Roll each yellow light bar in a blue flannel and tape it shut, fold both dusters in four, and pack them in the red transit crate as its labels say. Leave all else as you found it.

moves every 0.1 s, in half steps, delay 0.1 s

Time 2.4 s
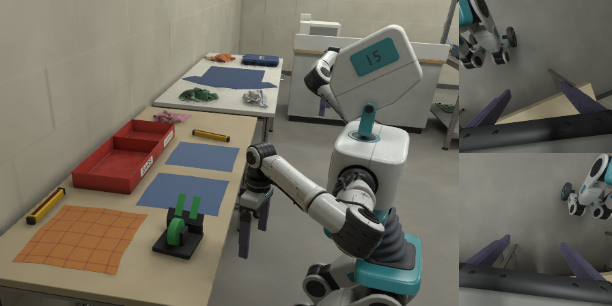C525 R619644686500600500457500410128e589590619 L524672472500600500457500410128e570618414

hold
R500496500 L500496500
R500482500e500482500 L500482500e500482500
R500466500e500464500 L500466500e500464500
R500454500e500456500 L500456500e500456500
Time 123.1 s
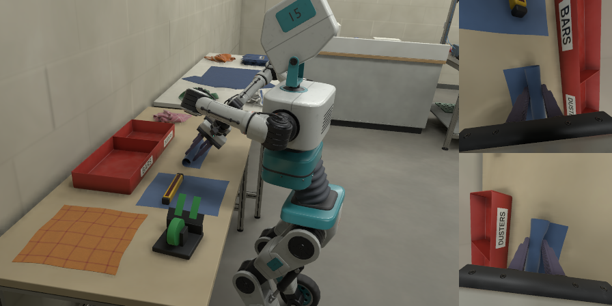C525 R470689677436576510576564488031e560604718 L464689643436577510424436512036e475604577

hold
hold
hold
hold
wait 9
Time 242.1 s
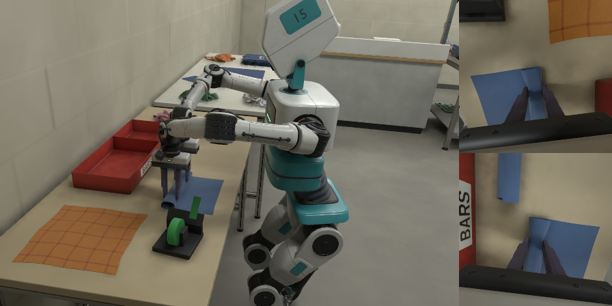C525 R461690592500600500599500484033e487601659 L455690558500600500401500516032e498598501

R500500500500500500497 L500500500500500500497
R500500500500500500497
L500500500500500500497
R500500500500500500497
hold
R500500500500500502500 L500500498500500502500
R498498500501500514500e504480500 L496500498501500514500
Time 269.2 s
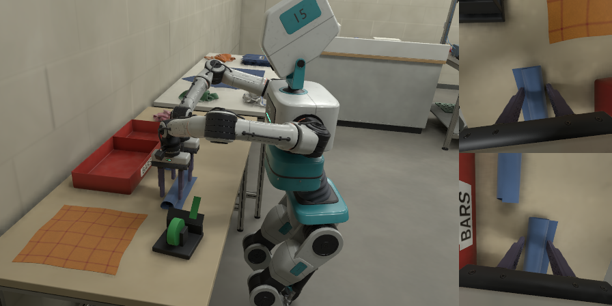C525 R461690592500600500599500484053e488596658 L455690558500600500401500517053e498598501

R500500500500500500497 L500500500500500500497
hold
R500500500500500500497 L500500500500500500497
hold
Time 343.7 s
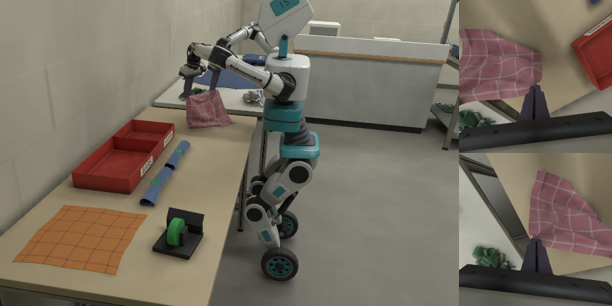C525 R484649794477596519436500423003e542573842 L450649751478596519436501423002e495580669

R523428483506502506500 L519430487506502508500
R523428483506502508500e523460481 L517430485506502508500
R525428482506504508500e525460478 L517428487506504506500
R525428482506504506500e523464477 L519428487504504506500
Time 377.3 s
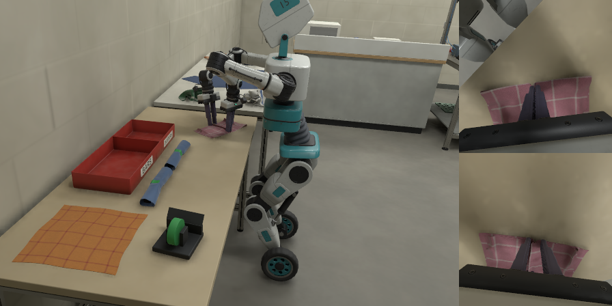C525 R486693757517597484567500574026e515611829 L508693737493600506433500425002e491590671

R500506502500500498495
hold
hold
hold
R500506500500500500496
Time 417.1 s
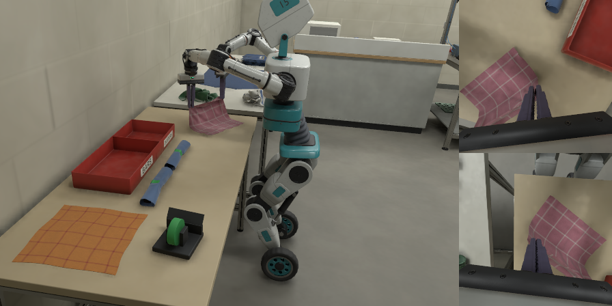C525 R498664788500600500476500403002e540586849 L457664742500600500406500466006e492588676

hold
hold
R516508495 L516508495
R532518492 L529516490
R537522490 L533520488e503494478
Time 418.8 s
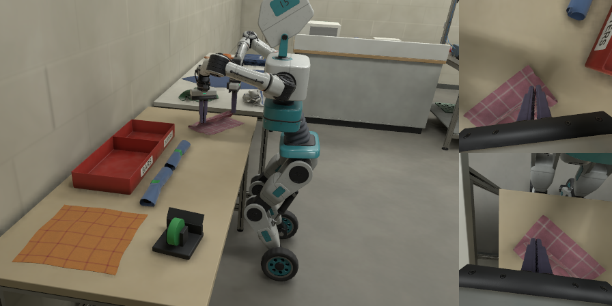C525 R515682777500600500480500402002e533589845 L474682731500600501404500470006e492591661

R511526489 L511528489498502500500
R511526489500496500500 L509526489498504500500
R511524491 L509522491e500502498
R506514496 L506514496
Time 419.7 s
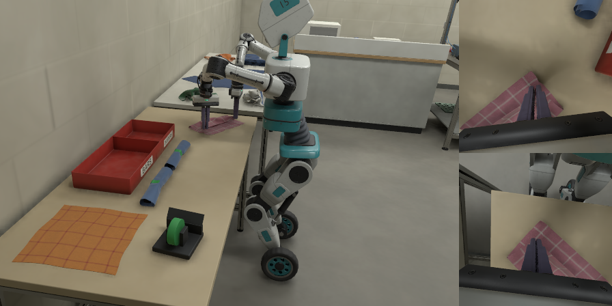C525 R518688774500600500482499402002e529592843 L477688729500600500404500472006e491592660

R513508491 L511508487
R513508491 L511508489
R515508491 L511508489
R515508491 L511508487
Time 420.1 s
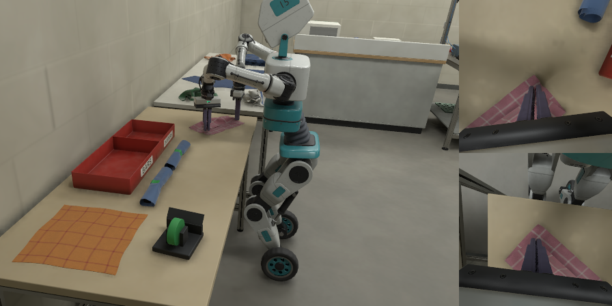C525 R521690772500600500482500402002e527593841 L480690726500600500404500472006e492593658

R513508491 L509508487500500500500
R512508493 L507508490
R508510498 L504510492
R506510500502500498510 L502510494500500500503
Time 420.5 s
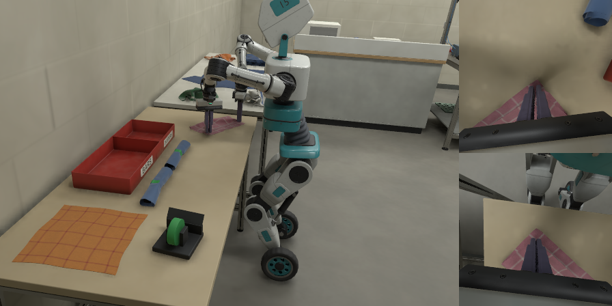C525 R523691770499600499482499402002e526594839 L482692724500600500404500473006e492593656

R504506500502500498507
R502502502 L498502498
hold
hold
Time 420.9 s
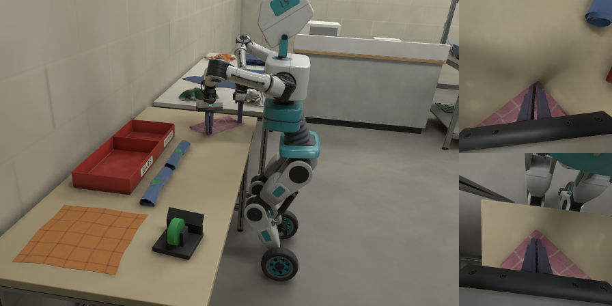C525 R524693770500600500482500402009e525595839 L482693723500600501404501473010e492594655

hold
hold
hold
R500500500500500500509 L500500500500500500508
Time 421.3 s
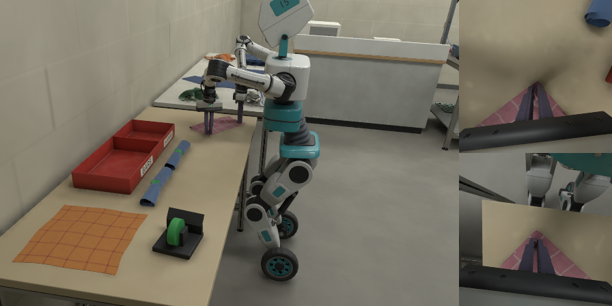C525 R524693770500600500482500402009e525595839 L482693723500600500404500473010e492594656

hold
hold
hold
hold
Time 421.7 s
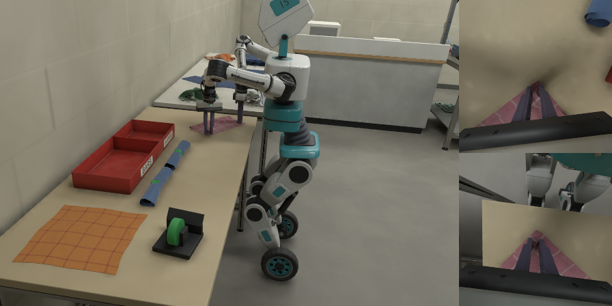C525 R524693770500600500482500402018e525595839 L482693723500600500404500472018e492594656

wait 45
R500500502500500500509 L500500500500500500509
hold
hold
L500500498
hold
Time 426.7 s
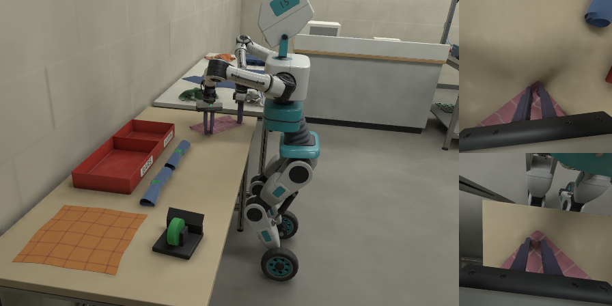C525 R524693770500600500482500402027e525595839 L482693723500600500404500472024e492594655

hold
R500500500500500500509 L500500500500500500509
hold
R502498500 L498498500
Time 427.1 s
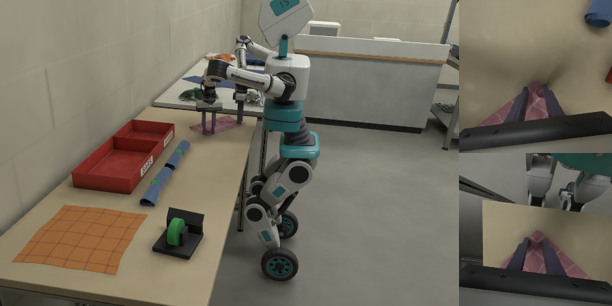C525 R524693770500600500482500402036e525595839 L482693723500600500404500472036e492594655

R504484500 L500484498
R504466500500502500500e512474503 L502466496500498500500
R504460498500504500500 L504458496500496500500
R504460498 L502460496e512474493
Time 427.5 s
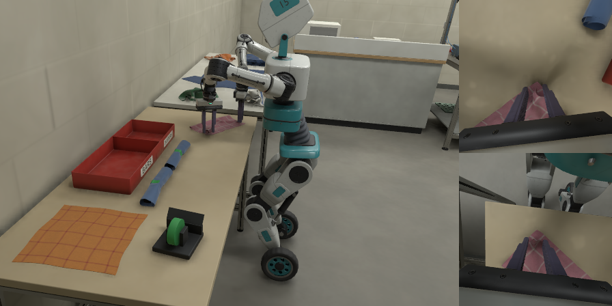C525 R525688770500600500481500402036e527590840 L482688722500600500404500472036e493591653

R504460498500502500500 L502460496500496500500
R506462498500504500500 L502462496
R504476498 L502476498
hold
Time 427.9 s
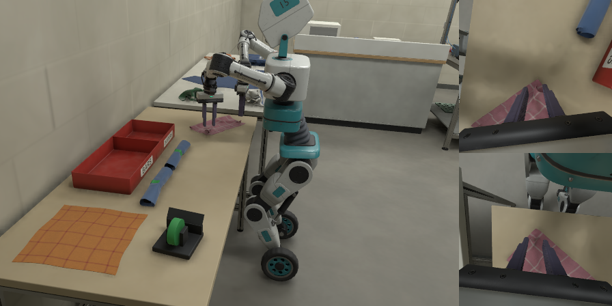C525 R526679770500600500479500402036e530587840 L482679722500600501405500469036e495587652

hold
hold
R492500506500484500500 L504500500500496500500
R485500513500466500500 L506500502500494500500
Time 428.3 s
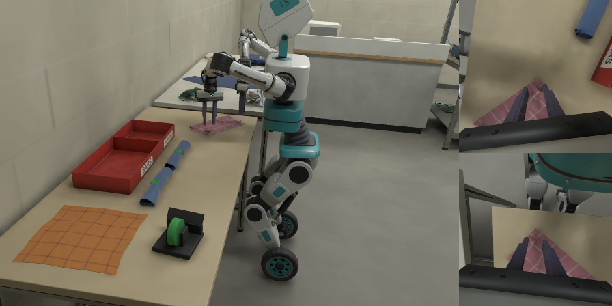C525 R526679770500600500481500402036e531587841 L483679722500600500405500469036e496587652

R481498515500462500500 L506500504500494500500
R481498513500462500500 L508500504500494500500
R483500513500462500500e509502511 L508500502500494500500
R483500515500462500500 L506500502500494500500
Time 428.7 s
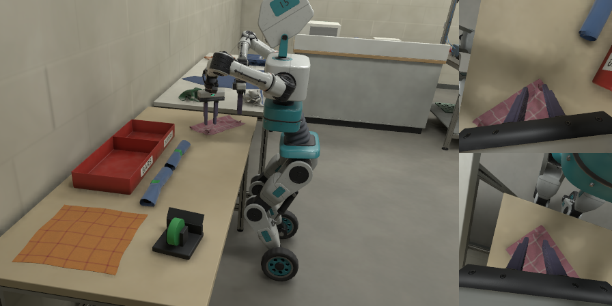C525 R522679773500600500506500400036e532589844 L484679722500600500406500465036e496586652

R483498515500462500500 L508500502500492500500
R483498513500462500500 L508500504502494500500
R483498513500462502500 L508498504502494500500
R481500515500462502500 L506498502500494500500
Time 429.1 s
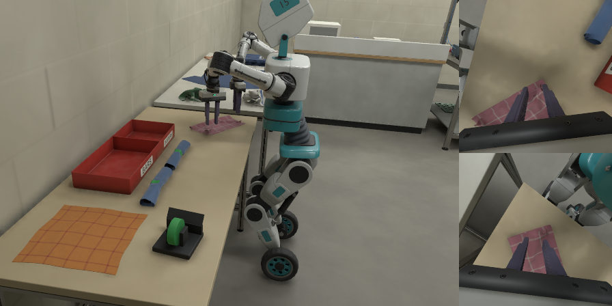C525 R518679776500600500538499408036e535591847 L486679723500600501408500460036e496585652

R481500515500462500500 L508500502500494500500
R483498513500462500500 L508500504500492500500
R483498511500462500500 L508500504500492500500
R481500511500462500500e502500500 L508500506500494500500
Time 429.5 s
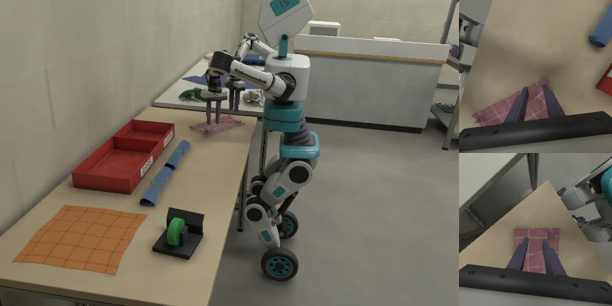C525 R514678779500600499563499423036e536593849 L488679723500600501411500455036e496585653

R481500509500462502500 L510500505500494500500
R478500507500462502500 L510500505502492502500
R478500505500464500500 L510502507502492502500
R478500503500464500500 L513502509500492500500
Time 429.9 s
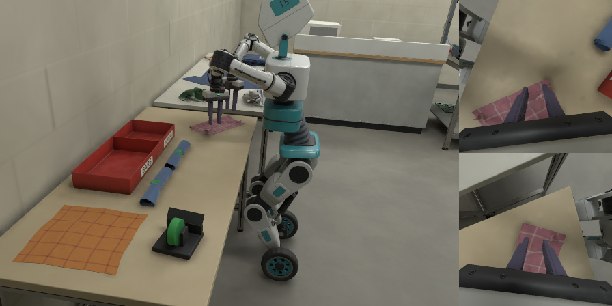C525 R509678781500600499583500444036e536594850 L490679725499600502414500450036e496584654

R478502501500462500500 L513502511500492500500
R476502499498462500500 L513502511500492500500
R476502497498462502500 L515504511500492500500
R476502497498462502500 L515504513502492500500
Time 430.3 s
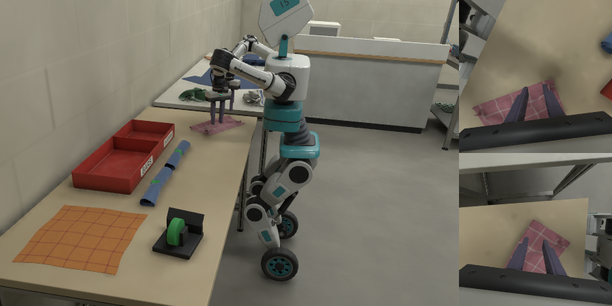C525 R504679781501600498595499470036e534596849 L493680727498600502417500445036e495583657

R474502496498462500500e489502491 L515502515502492500500e501492516
R474504494498462500500e487500489 L517504515500492500500
R474504494498462500500 L517504513500492500500
R474502494498462500500 L517504515500492500500
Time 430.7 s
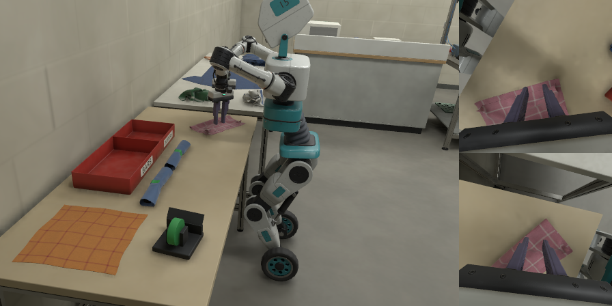C525 R498679780501600497600499499036e532597847 L496680730498600502420500439036e495582661

R476504493498462502500 L515504515502490500500
R476504493498464502500 L515504515502490500500
R474502494498464500500 L517504515500492500500
R473504492498462500500 L517504515500492500500
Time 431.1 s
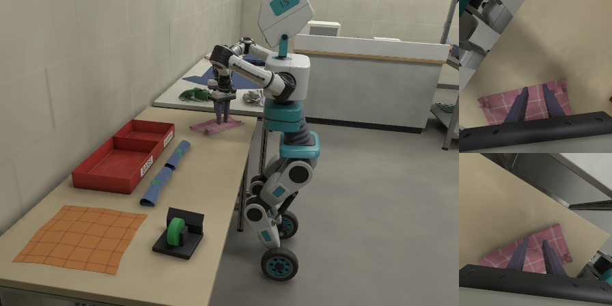C525 R493680779501600496597499524036e530598845 L499681733498600503424500434036e495581664

R473506486498462500500 L515508519500492500500
R475510478498464500500e479506477 L515512521500492500500
R474514468496464500500e474506470 L516516525502492500500
R474516462496464498503 L514518529502492500497
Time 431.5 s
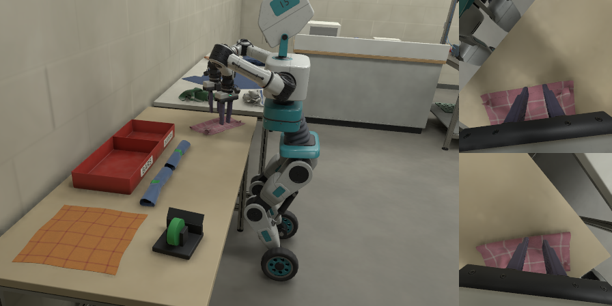C525 R487682775504600495584499554036e524601839 L503683738497600502429500429036e494582671

R473518460498464498500 L514520529500494500500
R476516461498466498500 L514520527500494500500
R486510475498480500500 L507512518
R496502492 L502504506
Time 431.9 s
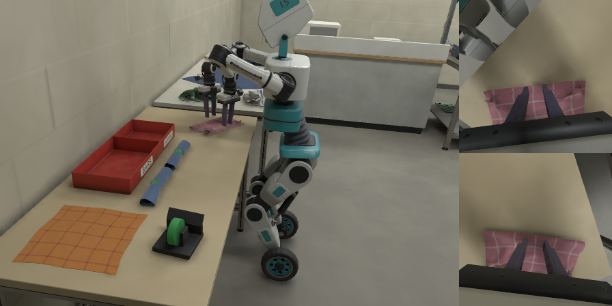C525 R481685766507600495567499574039e518604831 L506688744497600502433500426033e494584678

hold
hold
hold
hold
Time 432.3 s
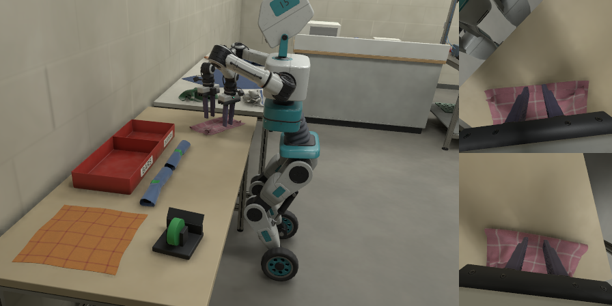C525 R481685766506600494567500574039e518604832 L506688744497600502433500426033e494584678

R502508502500502500500 L500506500500502498500
R506516506500504500497 L500512502498504498500
R506518506500504500500 L500514502498504498500e499506514
R506516506500504500500 L502512502498504498500e499504512
R506514506 L502512500498504498500e498506508
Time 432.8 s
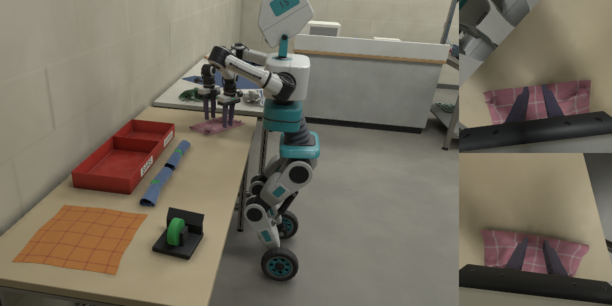C525 R482688767506600494569500572039e518606833 L507690744499600501431500428033e493585680

R504514504500502500500 L500512500498502498500
R502512502 L500510502
R500510500 L500508502
R500510500 L500506500
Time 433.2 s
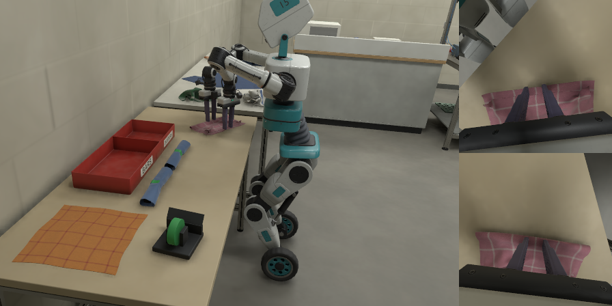C525 R483691768506600494570500572036e519607833 L507693745500600500430500428033e493587681

R500512500 L500506500
R500512500 L500508500
R500508500 L500506500
R500504500 L500504500
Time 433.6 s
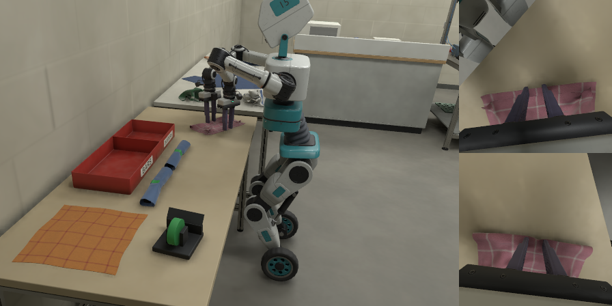C525 R483693768506600494570500572036e518608833 L507694745500600500430500428033e492588682

hold
R500504500500502500495 L500504500500502500496
hold
hold
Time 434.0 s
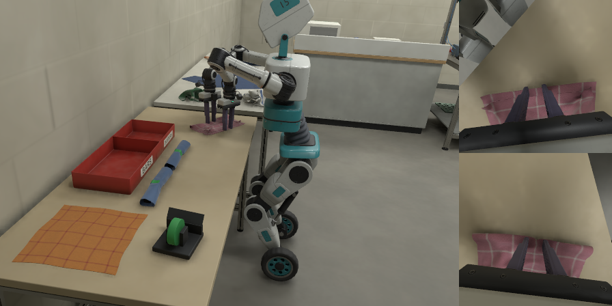C525 R483694768506600494570500571031e518608833 L507694745500600500430500429033e492588682

hold
hold
hold
R500502502500500500497 L500504500500500498496
